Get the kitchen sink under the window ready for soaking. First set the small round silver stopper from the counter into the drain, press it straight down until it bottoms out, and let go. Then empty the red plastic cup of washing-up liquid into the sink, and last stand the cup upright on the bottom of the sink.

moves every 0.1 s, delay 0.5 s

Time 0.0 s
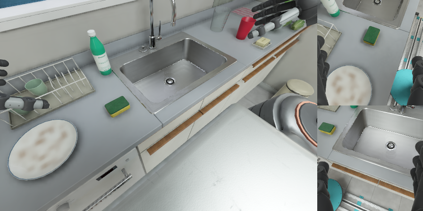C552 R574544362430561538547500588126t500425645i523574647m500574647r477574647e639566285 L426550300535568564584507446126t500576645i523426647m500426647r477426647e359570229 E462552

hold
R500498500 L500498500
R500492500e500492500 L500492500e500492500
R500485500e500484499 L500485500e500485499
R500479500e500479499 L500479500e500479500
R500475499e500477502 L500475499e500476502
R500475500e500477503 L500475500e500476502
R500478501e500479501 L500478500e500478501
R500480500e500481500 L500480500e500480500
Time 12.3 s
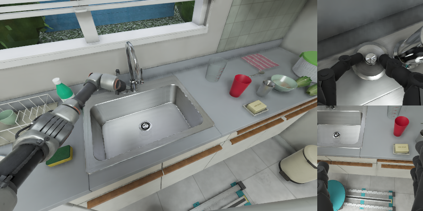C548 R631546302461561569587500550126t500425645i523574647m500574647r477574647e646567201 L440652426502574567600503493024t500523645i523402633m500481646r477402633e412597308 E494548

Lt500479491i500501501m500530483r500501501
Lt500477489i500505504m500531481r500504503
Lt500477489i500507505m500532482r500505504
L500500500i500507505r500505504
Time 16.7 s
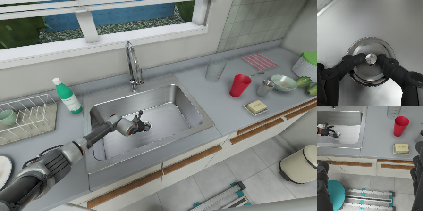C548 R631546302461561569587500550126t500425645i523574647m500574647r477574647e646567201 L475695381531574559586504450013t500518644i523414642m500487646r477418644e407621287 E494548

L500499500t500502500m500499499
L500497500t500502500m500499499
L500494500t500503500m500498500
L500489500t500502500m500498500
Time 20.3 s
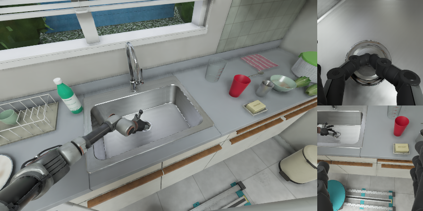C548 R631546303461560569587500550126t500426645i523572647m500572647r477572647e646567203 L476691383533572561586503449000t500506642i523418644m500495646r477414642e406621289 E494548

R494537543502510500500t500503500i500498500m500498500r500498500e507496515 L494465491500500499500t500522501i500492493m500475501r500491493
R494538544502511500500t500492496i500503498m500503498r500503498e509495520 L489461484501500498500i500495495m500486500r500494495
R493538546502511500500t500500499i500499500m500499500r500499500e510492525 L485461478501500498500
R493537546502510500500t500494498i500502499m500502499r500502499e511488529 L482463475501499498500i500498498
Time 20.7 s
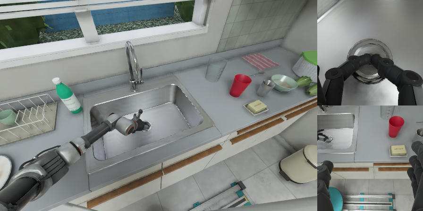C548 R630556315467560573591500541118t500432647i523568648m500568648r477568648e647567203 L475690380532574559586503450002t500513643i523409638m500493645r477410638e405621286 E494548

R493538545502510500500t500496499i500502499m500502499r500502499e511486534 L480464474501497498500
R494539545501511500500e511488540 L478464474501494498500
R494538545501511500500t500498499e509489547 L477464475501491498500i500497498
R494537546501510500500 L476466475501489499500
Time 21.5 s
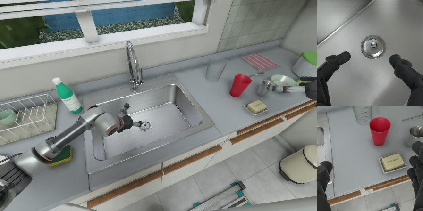C548 R625589355490557582599499512121t500430645i523569647m500569647r477569647e655561225 L463658365530571564590501456060t500540645i523404634m500462647r477398629e382616275 E494548

R500532546498507500500 L482478485501490500500
R501528543497506500500 L488487490500493500500
R502521533497504500500e485496541 L494494495
R502513522e489497527
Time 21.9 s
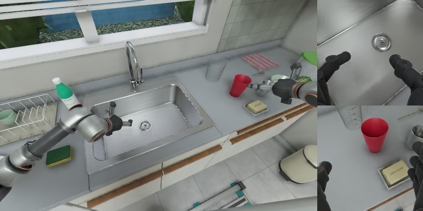C548 R623605375501556583600500499122t500429645i523569647m500569647r477569647e656556249 L452643354519570569596500473060t500540645i523400632m500462647r477398629e373613267 E494548

R502506510e494498513 L500499499500499500500
R501501503500501500500 Li500496496
L500499500500500500500
R500500500
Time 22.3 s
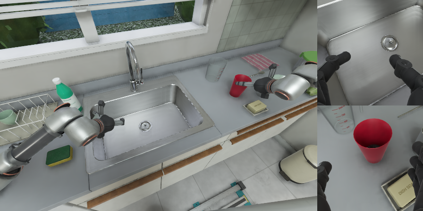C548 R623618394508559581600500490122t500429645i523569647m500569647r477569647e651553274 L445635348510569571599500487060t500540645i523401632m500462647r477398629e369611264 E494548

R500501501
R501505505499500500500
R502510510498500500500t500503500i500497500m500497500r500497500
R504517518497500500500t500509500i500491500m500491500r500491500
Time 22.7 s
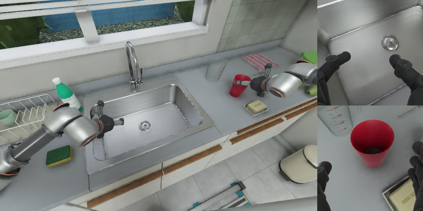C548 R624620398509559580599500489122t500429645i523569647m500569647r477569647e648552281 L444635348509569572599500488060t500540645i523400632m500462647r477398629e369611264 E494548

R505522525496500500500i500499500m500499500r500499500
R505524527496501500500t500504501i500499500m500499500r500499500
R504523525496500500500t500498500i500498500m500498500r500498500
R503518520497500500500t500501500i500495500m500495500r500495500
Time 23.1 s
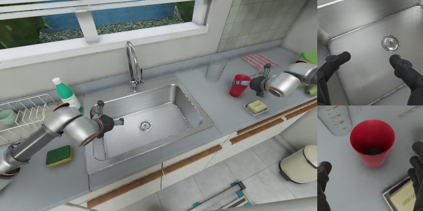C548 R624622400509560579599500489121t500429645i523569647m500569647r477569647e648552282 L444635348509569571599500487060t500540645i523400632m500462647r477398629e369611264 E494548

R504513515498500500500i500495500m500495500r500495500
R503510511t500504500i500495500m500495500r500495500
R502508509499500500500
R501505505t500502500
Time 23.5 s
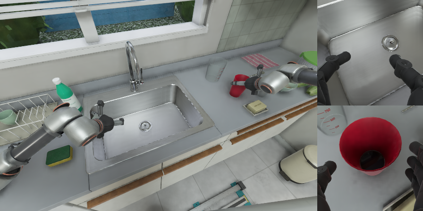C548 R626631410509565576599500488110t500436645i523565647m500565647r477565647e641553293 L444635348509569571599500487060t500540645i523400632m500462647r477398629e369611264 E494548

Rt500502500
Rt500501500i500498500m500498500r500498500
Rt500500499
Rt500504499i500495500m500495500r500495500
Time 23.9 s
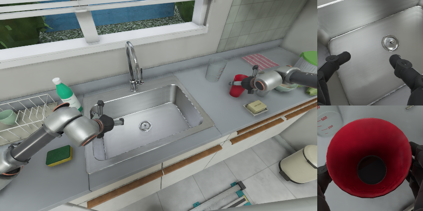C548 R627637416509567573599500489102t500439645i523558647m500558647r477558647e635557302 L444635348509569571599500487060t500540645i523400632m500462647r477398629e369611264 E494548

Ri500495500m500495500r500495500
Rt500505500i500495500m500495500r500495500
Ri500495500m500495500r500495500
Rt500503500i500495500m500495500r500495500
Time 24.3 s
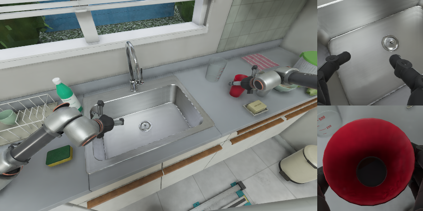C548 R627638417509568573599499489098t500440646i523556647m500556647r477556647e634558303 L444635348509569571599500487060t500540645i523400632m500462647r477398629e369611264 E494548

Rt500504500i500495500m500495500r500495500
Rt500504500i500495500m500495500r500495500
Rt500505500i500495500m500495500r500495500
Rt500500501i500495500m500495500r500495500
Rt500499500i500500501m500501500r500495500
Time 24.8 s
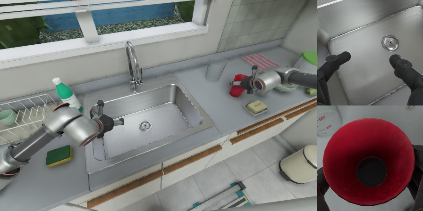C548 R627638417509568573599499489088t500445645i523550647m500550647r477550647e634558303 L444635348509569571599500487060t500540645i523400632m500462647r477398629e369611264 E494548

Ri500501500m500501500r500495500
Rt500501500r500495500
Rt500506500i500499500m500499500r500499500
Rt500510500i500497500m500497500r500498500
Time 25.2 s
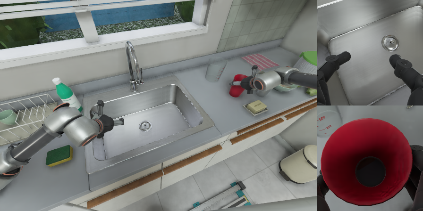C548 R627638417509568573599499489080t500448645i523545647m500546647r477544647e634558303 L444635348509569571599500487060t500540645i523400632m500462647r477398629e369611264 E494548

Rt500513500i500495500m500495500r500496500
Rm500494500r500494500
Rt500511500i500494500m500493500r500493500
Rr500493499
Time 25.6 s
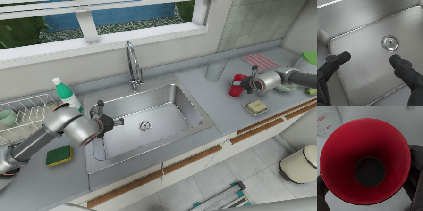C548 R627638417509568573599499489081t500446645i523545647m500546647r477541647e634558303 L444635348509569571599500487060t500540645i523400632m500462647r477398629e369611264 E494548

hold
Rm500494500
R500499500
R499493500
R497485500
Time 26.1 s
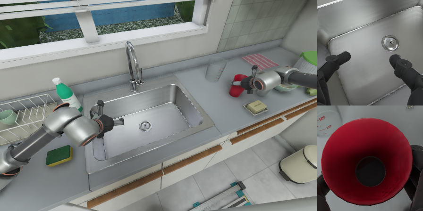C548 R627638417509568573599499489078t500449645i523545647m500545647r477541647e634558303 L444635348509569571599500487060t500540645i523400632m500462647r477398629e369611264 E494548

R490478498500499501500
R481475495500497502500
R467483491500493503500e505489495
R454493489500490503500e502493498
R448498488500489503500e500497501
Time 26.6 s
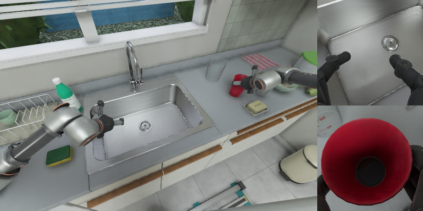C548 R627637417509568573599499489078t500449645i523544647m500545647r477541647e634557302 L444635348509569571599500487060t500540645i523400632m500462647r477398629e369611264 E494548

R445500487500489504500e499498501
R444500486500489504500e497499504
R445500485500488504500e496499505
R445500486500488504500e494501508
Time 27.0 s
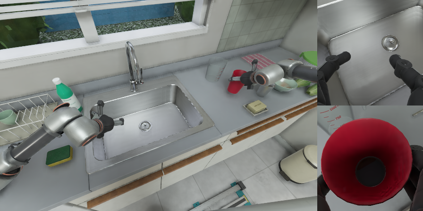C548 R618628415503568574600502494078t500449645i523544647m500545647r477541647e637553300 L444635348509569571599500487060t500540645i523400632m500462647r477398629e369611264 E494548

R444500487500488505500e492500509
R444501486500489504500e490501512 L500501500
R444500486500489504500e489503513
R445500486500489505500e488503513
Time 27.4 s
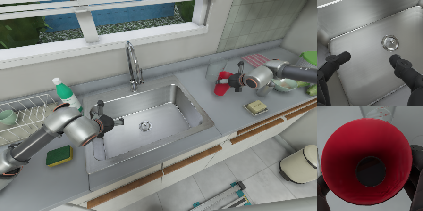C548 R595628409488567573599507510078t500449645i523544647m500545647r477541647e636551301 L444635348509569571599500487060t500540645i523400632m500462647r477398629e369611264 E494548

R445500487500490506500e486503515
R445501487499492508500e485505515
R445503486497495511500
R445503486495498515500
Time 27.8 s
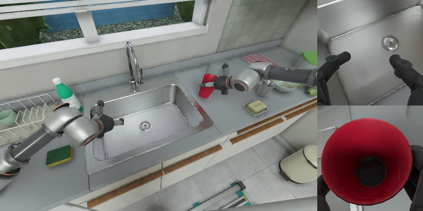C548 R570628404472566570595512527078t500449645i523544647m500545647r477541646e632552305 L444635348509569571599500487060t500540645i523400632m500462647r477398629e369611264 E494548

R446504487493502518500
R452505488491505521500
R458506489489507523500
R465505491487508524500
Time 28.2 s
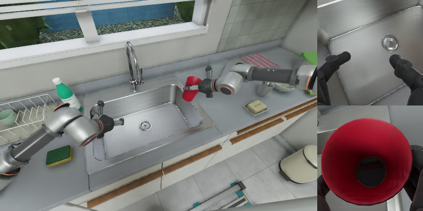C548 R545628398456563564589521540078t500449645i523544647m500545647r477541646e626553311 L444635348509569571599500487060t500540645i523400632m500462647r477398629e369611264 E494548

R472506493487508523500e490528500
R479506494486507523500
R484505495485506523500
R490505498485505522500e484475517
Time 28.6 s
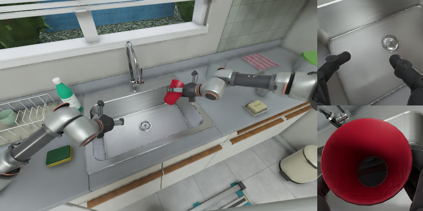C548 R522629392442556559581547535078t500449645i523544647m500545647r477541646e620564315 L444635348509569571599500487060t500540645i523400632m500462647r477398629e369611264 E494548

R494505500484504522500e481465520
R496503500483503521500e481475516
R497503498482502521500e483486512
R499502499482502520500
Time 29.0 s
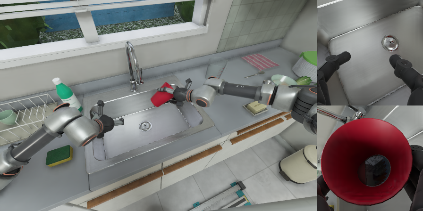C548 R508632389431545556561578513078t500449645i523544647m500545647r477541646e616576316 L444635348509569571599500487060t500540645i523400632m500462647r477398629e369611264 E494548

R500501500481501519500
R500501501482500516500
R499500501485500514500
R500500500488500511500e498507500
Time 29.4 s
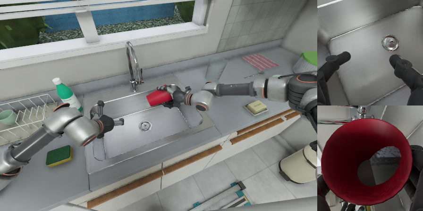C548 R505634388421533552532594489078t500449645i523545647m500545647r477541646e609566323 L444635348509569571599500487060t500540645i523400632m500462647r477398629e369611264 E494548

R500501499490499508500
R501500500492499506500
R500500500494500506500
R500501501494500506500
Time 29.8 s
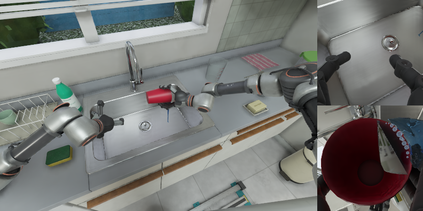C548 R504634388414523545505592462078t500449645i523545647m500545647r477541646e603563326 L444635348509569571599500487060t500540645i523400632m500462647r477398629e369611264 E494548

R500501500494499505500e499506500
R500500500494499505500
R501500500493499505500e499506500
R500500501493499506500
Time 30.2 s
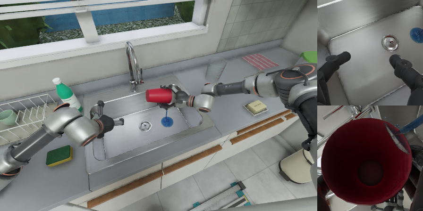C548 R504634388411518541493585448078t500449645i523544647m500545647r477541646e601564327 L444635348509569571599500487060t500540645i523400632m500462647r477398629e369611264 E494548

R500500501494499505500
R500501500494500505500
R500500500493499505500
R500500500493499505500
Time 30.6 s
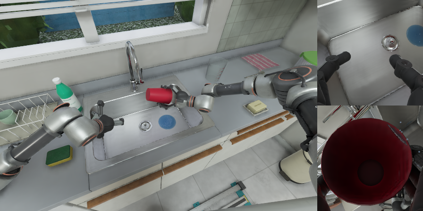C548 R504634388409514539486579440078t500449645i523544647m500545647r477541646e601566327 L444635348509569571599500487060t500540645i523400632m500462647r477398629e369611264 E494548

R500500500494499505500
R500501500494499505500
R500500500495499505500
R500500500497500503500
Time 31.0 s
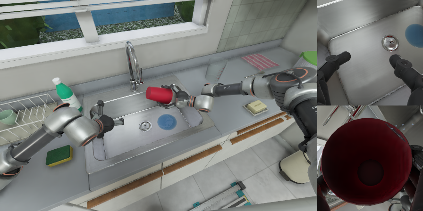C548 R504634388408510537481571433078t500449645i523544647m500545647r477541646e600568327 L444635348509569571599500487060t500540645i523400632m500462647r477398629e369611264 E494548

hold
hold
hold
hold
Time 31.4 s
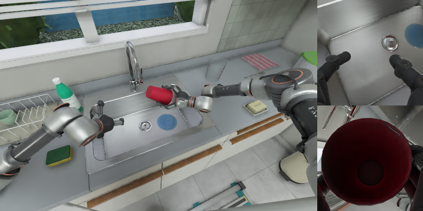C548 R504634388406506534477562425078t500449645i523544647m500545647r477541646e598569327 L444635348509569571599500487060t500540645i523400632m500462647r477398629e369611264 E494548

hold
hold
hold
hold
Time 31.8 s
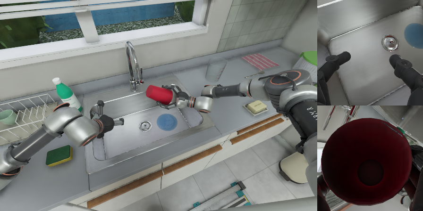C548 R504634388406505534475560424078t500449645i523544647m500545647r477541646e598570327 L444635348509569571599500487060t500540645i523400632m500462647r477398629e369611264 E494548

hold
hold
hold
hold
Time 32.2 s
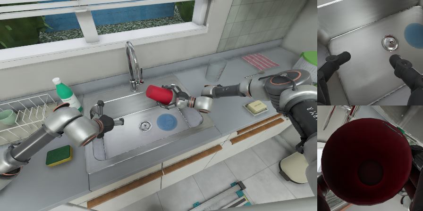C548 R504634388406505534475560424078t500449645i523544647m500545647r477541646e598570327 L444635348509569571599500487060t500540645i523400632m500462647r477398629e369611264 E494548

hold
hold
R500500500503500498500
R500500500507500495500
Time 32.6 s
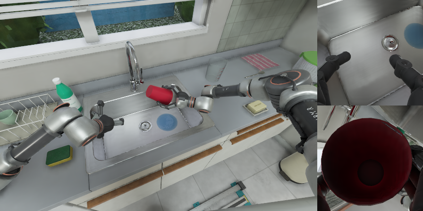C548 R504634388406505534475560424078t500449645i523544647m500545647r477541646e598570327 L444635348509569571599500487060t500540645i523400632m500462647r477398629e369611264 E494548

R500499499513500492500
R500499499518500489500
R500499500521499486500
R500499501522499485500
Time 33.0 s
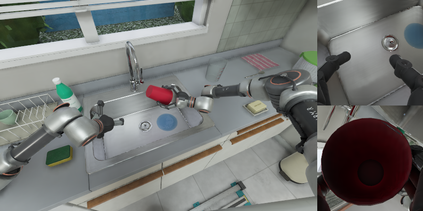C548 R504634388406505534475560424078t500449645i523544647m500545647r477541646e598570327 L444635348509569571599500487060t500540645i523400632m500462647r477398629e369611264 E494548

R500499502523499485500
R500500503523498485500
R499500504523498485500
R499499506523497484500
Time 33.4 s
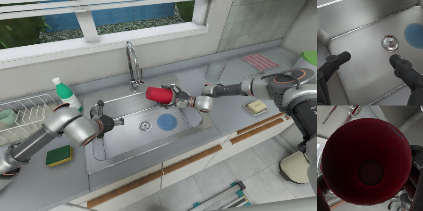C548 R504634388407509536483575436078t500449645i523544647m500545647r477541646e600568327 L444635348509569571599500487060t500540645i523400632m500462647r477398629e369611264 E494548

R499499507522497484500
R498500508522496484500
R498502509521496484500
R498503511521496483500
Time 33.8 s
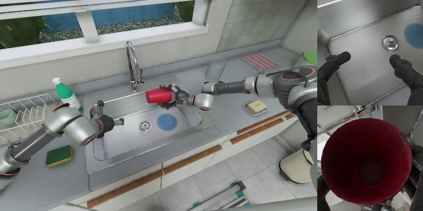C548 R504634388409518538504594466078t500449645i523544647m500545647r477541646e602566326 L444635348509569571599500487060t500540645i523400632m500462647r477398629e369611264 E494548

R498505511521496482500
R498506511520496481500
R498508511519496480500
R497511511518496480500
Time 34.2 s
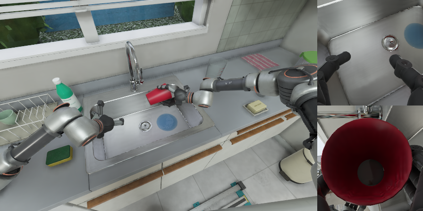C548 R504634392413526541528596500078t500449645i523544647m500545647r477541646e602564326 L444635348509569571599500487060t500540645i523400632m500462647r477398629e369611264 E494548

R497516511517496479500
R497521511516496478500
R497526510514496477500
R497533509512497476500
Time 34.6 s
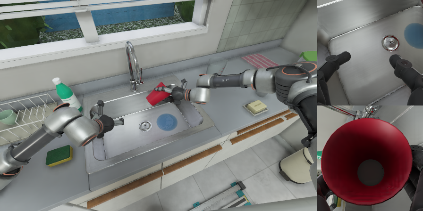C548 R503636396418535545551580531078t500449645i523545647m500545647r477541646e599563328 L444635348509569571599500487060t500540645i523400632m500462647r477398629e369611264 E494548

R497541507509497475500 L500500500
R498547505507498475500e457509507
R498544504505500480500e463517503
R498540502502501487500
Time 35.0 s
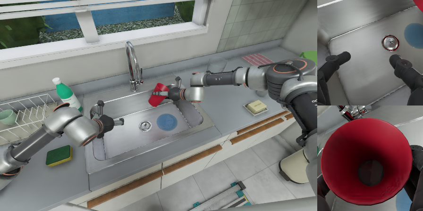C548 R502643402428547551569549553078t500449645i523544647m500545647r477541646e593562330 L444635348509569571599500487060t500540645i523400632m500462647r477398629e369611264 E494548

R500532501501501493500
R500524500501501497500
R500516500
R500511500500501499500
